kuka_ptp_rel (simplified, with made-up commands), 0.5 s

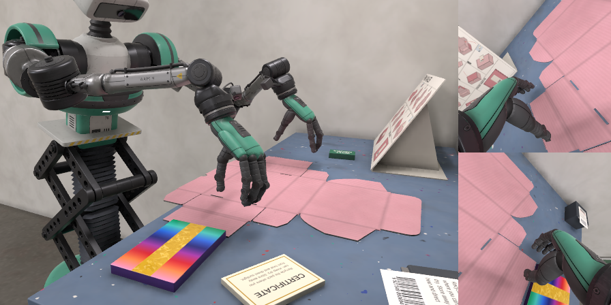R joints 93 14 -69 45 58 -71 16, 730 -121 849, -15 -12 -98, 96 21 -17, 50, tips 15 15 124, 21 79 126, 4 80 125, -12 80 122, -27 82 109. L joints 58 37 -27 93 32 -98 31, 609 295 853, -19 4 -98, -96 -23 17, 96, tips 15 12 123, 21 -106 124, 4 -106 125, -12 -107 122, -28 -104 102. Torso joints 169. Base. Camera 1134 -610 1089, -63 73 -25, 75 66 1

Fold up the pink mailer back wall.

R: PTP_REL {A1 -0.65, A2 -1.32, A3 0.02, A4 -2.61, A5 -0.31, A6 1.56, A7 -0.95}
L: PTP_REL {A1 -0.56, A2 -0.29, A3 -0.31, A4 -1.26, A5 -0.50, A6 1.62, A7 -0.26}
